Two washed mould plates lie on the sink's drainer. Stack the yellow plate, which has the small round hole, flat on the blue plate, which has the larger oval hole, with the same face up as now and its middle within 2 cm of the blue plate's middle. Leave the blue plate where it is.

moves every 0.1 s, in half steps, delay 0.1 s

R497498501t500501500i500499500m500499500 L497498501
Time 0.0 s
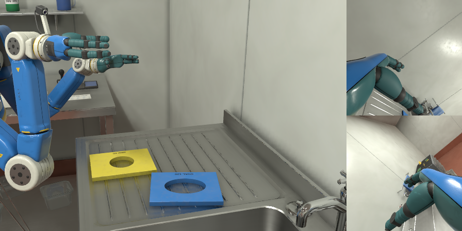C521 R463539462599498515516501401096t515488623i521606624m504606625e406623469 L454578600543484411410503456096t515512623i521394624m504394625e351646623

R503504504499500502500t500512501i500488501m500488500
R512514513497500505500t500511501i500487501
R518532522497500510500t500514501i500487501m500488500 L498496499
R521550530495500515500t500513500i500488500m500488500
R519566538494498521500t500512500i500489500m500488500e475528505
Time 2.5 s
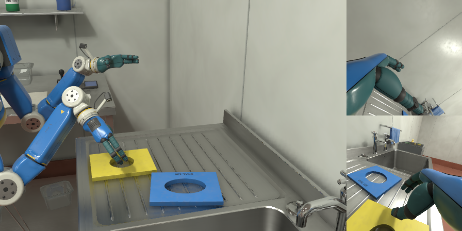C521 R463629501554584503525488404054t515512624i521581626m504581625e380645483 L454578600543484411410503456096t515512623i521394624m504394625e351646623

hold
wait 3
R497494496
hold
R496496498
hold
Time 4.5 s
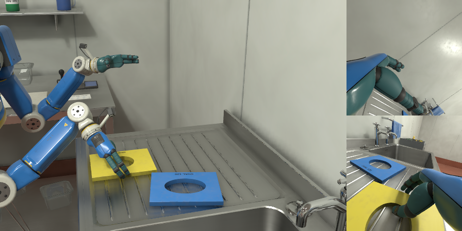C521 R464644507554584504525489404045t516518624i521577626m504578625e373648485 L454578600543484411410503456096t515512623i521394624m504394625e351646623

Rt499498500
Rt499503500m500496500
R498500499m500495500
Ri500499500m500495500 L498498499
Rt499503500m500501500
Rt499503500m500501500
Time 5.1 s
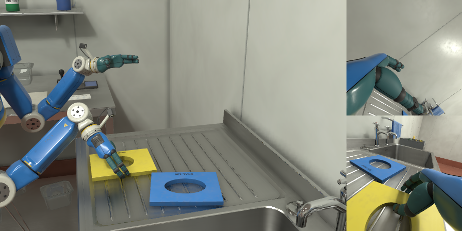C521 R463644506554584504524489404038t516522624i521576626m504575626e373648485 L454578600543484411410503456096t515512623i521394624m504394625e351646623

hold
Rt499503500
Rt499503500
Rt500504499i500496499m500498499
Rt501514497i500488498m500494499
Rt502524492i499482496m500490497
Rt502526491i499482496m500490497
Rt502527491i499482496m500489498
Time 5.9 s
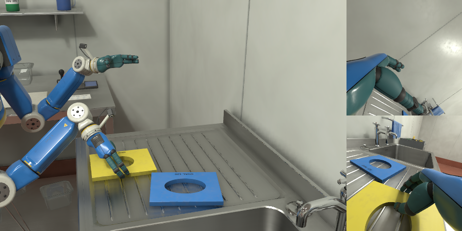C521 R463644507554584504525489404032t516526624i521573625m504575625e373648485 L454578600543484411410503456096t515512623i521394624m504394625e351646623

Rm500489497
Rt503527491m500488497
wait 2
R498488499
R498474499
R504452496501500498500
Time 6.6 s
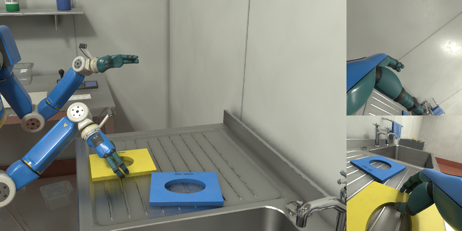C521 R463643507554584504525489404031t514527624i521570625m503575626e374647485 L454578600543484411410503456096t515512623i521394624m504394625e351646623

R510440489
R527434473501504498500
R547438459502508501500e562470497
R569450443502512501500t506527490i499487496m501487496e567464491
R580464435502514501500e563462489
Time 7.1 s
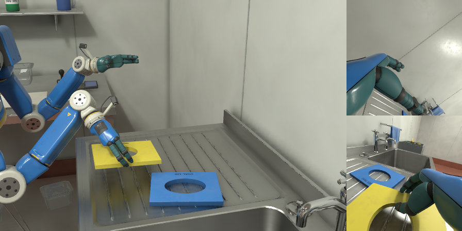C521 R471630501554584502521488403031t513527624i521569625m503575626e386642485 L454578600543484411410503456096t515512623i521394624m504394625e351646623

R582478429500516500500e558464491
R585486428500516500500e555462489
R585496428500516500500e550462489
R583504432501514498500e547460490
R572510440501512498500
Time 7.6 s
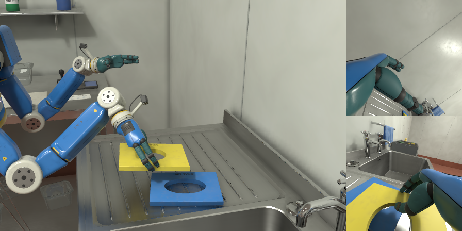C521 R493627483553585494508488401031t514527624i521570625m504575625e400632482 L454578600543484411410503456096t515512623i521394624m504394625e351646623

R558512451501510498500
R540512464
R527510478501504498500t506527490i499486496
R512504490
hold
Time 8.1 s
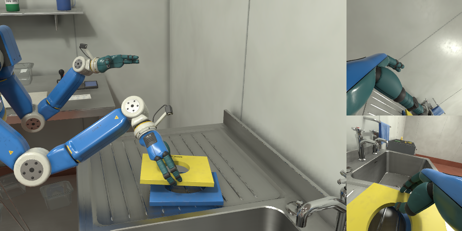C521 R505631473553584491501488401031t515527624i521570625m504575625e405627482 L454578600543484411410503456096t515512623i521394624m504394625e351646623

R496494500
hold
hold
hold
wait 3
R505500494502500496500
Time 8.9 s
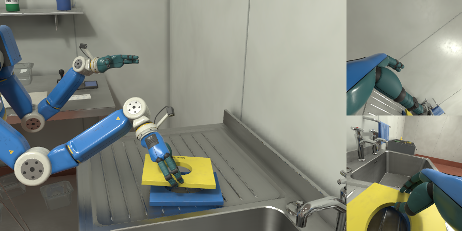C521 R506631473553584491501488401031t515527624i521570625m504575625e405627482 L454578600543484411410503456096t515512623i521394624m504394625e351646623

R516508486501498494500
R521520481500498491500
R517528484500498491500
R507528490
R500522496502500496500
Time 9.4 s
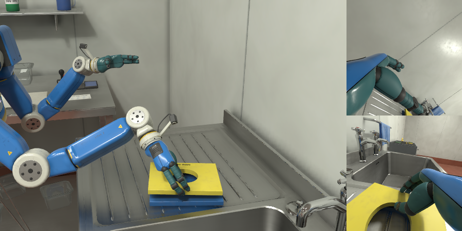C521 R510638469558581491502487401031t515527624i521570625m504575625e404628480 L454578600543484411410503456096t515512623i521394624m504394625e351646623

R497512501
R497506501
hold
hold
hold
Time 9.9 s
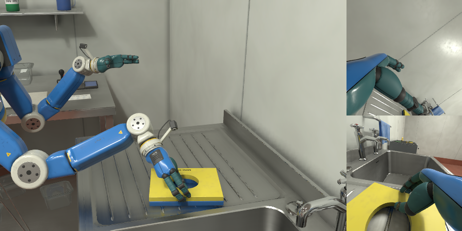C521 R510640469559581491502488401031t515527624i521570625m504575625e403629480 L454578600543484411410503456096t515512623i521394624m504394625e351646623

R497496501500500500500t504521493i500489497m501491497
R497494501t501507498i500496499m500497499
Rt500499500i500501500m500501500
Rt500497500i500503500m500503500
Rt500495500i500506500m500505500
R496492498t500480500i500517501m500516500
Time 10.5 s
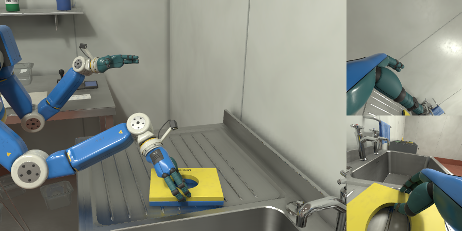C521 R510640469559581491502488401039t515522624i521574625m504579625e403629481 L454578600543484411410503456096t515512623i521394624m504394625e351646623

R496484498t500479500i500516501m500516500
R498472499t500484500i500512500m500508500
R497454501t500494500
R494438504
R481418506e516484495
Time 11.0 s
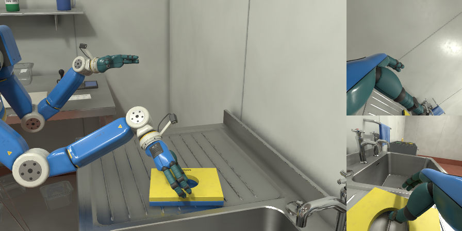C521 R510632470559581491502488401071t515504624i521589625m504590626e405627481 L454578600543484411410503456096t515512623i521394624m504394625e351646623

R467408513e514486494
R449406522e508490497
R437416529
R434432530
R437448529e494512530
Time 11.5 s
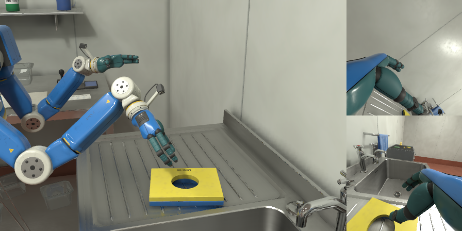C521 R498611475559580491502488401071t515504625i521589625m504590626e406626480 L454578600543484411410503456096t515512623i521394624m504394625e351646623

R448466523e492514534
R462478519
R478486509
hold
hold
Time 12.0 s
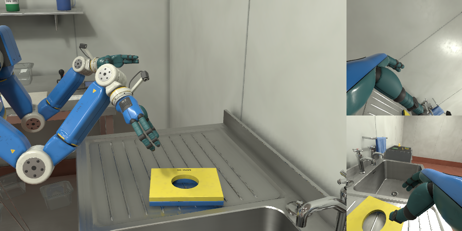C521 R490606479559580491502488401071t515504625i521589625m504590626e405628485 L454578600543484411410503456096t515512623i521394624m504394625e351646623

hold
hold
hold
hold
hold
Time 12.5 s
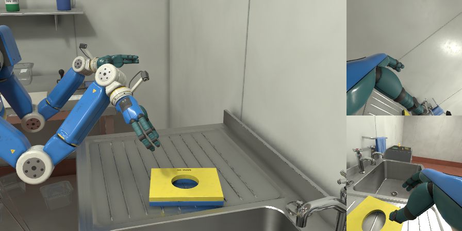C521 R490606479558581491502488401071t515504625i521589625m504590626e405628485 L454578600543484411410503456096t515512623i521394624m504394625e351646623

hold
R498498499
hold
hold
hold
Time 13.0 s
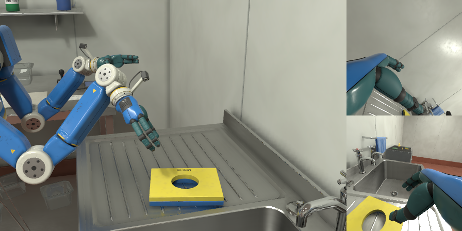C521 R490606479558581491502488401071t515504625i521589625m504590626e405628485 L454578600543484411410503456096t515512623i521394624m504394625e351646623

done
